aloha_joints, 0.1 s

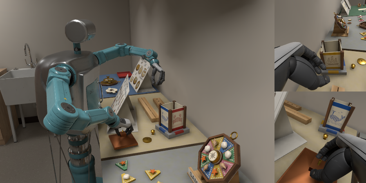R joints 76 66 -109 136 -153 32 -103, 321 -119 67, -21 39 -90, 88 47 0, 27, tips 14 27 124, 20 68 125, 4 69 125. L joints 114 67 -109 103 124 -46 3, 487 223 252, -25 -43 -87, -87 50 0, 15, tips 15 -32 124, 21 -62 125, 4 -62 125. Torso joints 304. Base. Camera 566 -1136 648, -14 94 -32, 99 14 -4
[1.986, 1.164, -1.899, 1.799, 2.160, -0.804, 0.046, 0.16, 0.015, -0.032, 0.124, 0.021, -0.062, 0.125, 0.004, -0.062, 0.125, 1.319, 1.147, -1.902, 2.381, -2.662, 0.556, -1.804, 0.28, 0.014, 0.027, 0.124, 0.020, 0.068, 0.125, 0.004, 0.069, 0.125, 0.304, 0.000, 0.000, 0.000]

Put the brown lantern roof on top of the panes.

[1.984, 1.164, -1.899, 1.797, 2.161, -0.804, 0.044, 0.16, 0.015, -0.031, 0.124, 0.021, -0.062, 0.125, 0.004, -0.062, 0.125, 1.488, 1.111, -1.900, 2.380, -2.424, 0.584, -1.895, 0.12, 0.016, 0.041, 0.120, 0.020, 0.060, 0.123, 0.004, 0.065, 0.123, 0.305, 0.000, 0.000, 0.000]
